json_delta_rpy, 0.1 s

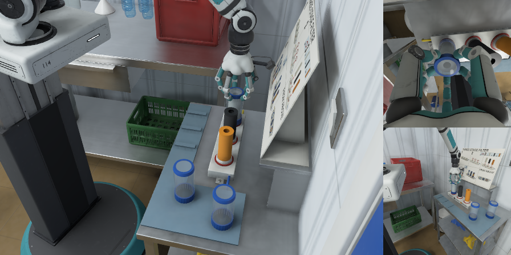R 569 325 161, 0 0 -100, -68 -74 0, 53, tips 0 -35 146, 33 -11 146, 20 28 147, -21 28 147, -33 -11 147. Base. Camera 920 -559 807, -39 66 -65, 86 50 -1

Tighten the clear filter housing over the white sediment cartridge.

{"arm": {"position": {"x": 0.1, "y": -0.1, "z": -0.5}, "rotation": {"roll": 0.0, "pitch": 0.0, "yaw": 0.8}}}
